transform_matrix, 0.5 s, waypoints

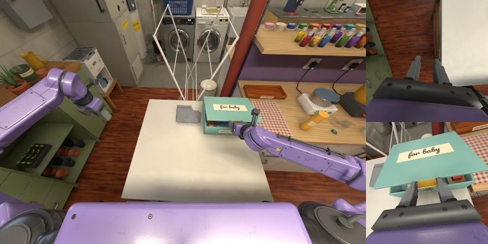R 487 -283 153, 76 -4 -64, -5 -100 0, 50. L 479 373 229, 13 -4 -99, -31 -95 -1, 33. Base. Head 0 55. Camera 121 0 687, 57 0 -82, 0 -100 0
right matrix: 0.643 -0.050 0.764 0.487 -0.033 -0.999 -0.038 -0.283 0.765 -0.001 -0.644 0.153; gripper: 0.050
left matrix: 0.941 -0.312 0.129 0.479 -0.310 -0.950 -0.037 0.373 0.134 -0.006 -0.991 0.229; gripper: 0.033
base: 0.000 0.000 0.000
head: -0.001 0.959

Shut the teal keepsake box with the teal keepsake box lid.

right matrix: 0.631 -0.042 0.775 0.479 -0.026 -0.999 -0.032 -0.282 0.776 0.000 -0.631 0.114; gripper: 0.044
left matrix: 0.941 -0.312 0.129 0.479 -0.310 -0.950 -0.037 0.373 0.134 -0.005 -0.991 0.229
base: 0.000 0.000 0.001
head: 0.001 0.959
